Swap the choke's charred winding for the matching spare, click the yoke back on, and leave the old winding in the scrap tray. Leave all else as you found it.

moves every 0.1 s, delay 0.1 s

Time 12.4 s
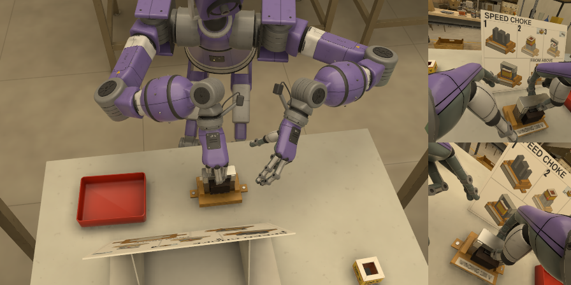C554 R501734400500600500512500401021t515529624i519565625m507565624r490543556e431715446 L527730404433574492487500599096t515512623i523396625m506394625r490460567e616712475

R486474497497500496500t502532487i503483494m498485494 L495501499t500488501i501514501m500512500
R474470495495500494500t502529489i500486496m500487495 L488503498t500488500i501511500m500512500
R461471493493500491500t502526490i499488496m500487495 L478505496t500490500i500504500m500505500
R453476491491500489500t503525491i498490497m499488495 L473507495t500495500i500502500m500505500
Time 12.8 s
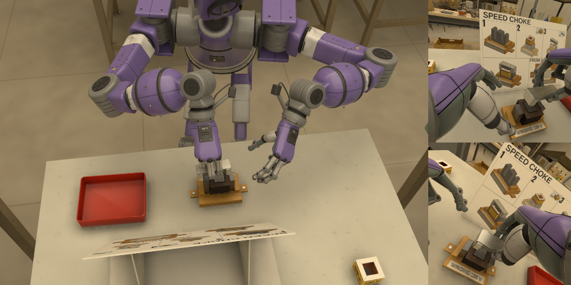C554 R494724398506600495512494401022t513528624i524564625m507566625r490543555e422712449 L524731403433574492487500599075t515499624i524411626m506407625r490460567e614713471

R448478490490500487500t503523492i499490497e454514524 L475506496t500495500i500502500m500502500r500499499
R448478491490500487500t503522493 L483504497t500491500i500505500m500505500r500499498
R450478491490500488500m499489495 L492502498t500499500i499500500m500501500r500500499
R450478490490500488500i499491498m499490496 Lt500502500i500499500m500501500
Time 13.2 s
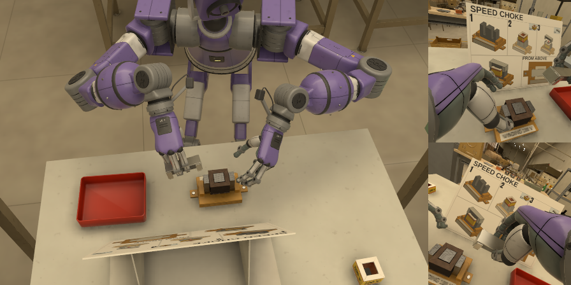C554 R471714393526594479509476403022t513528624i525564625m506566625r490543555e403718460 L515733402433574492487500599062t515490624i524414626m506412625r490459565e609715465

R449479490490500488500t504522493 Lr500500501
R448479490490500487500
R450479490491500487500 Lt500501500
R451480490491500488500t504521494i498491497
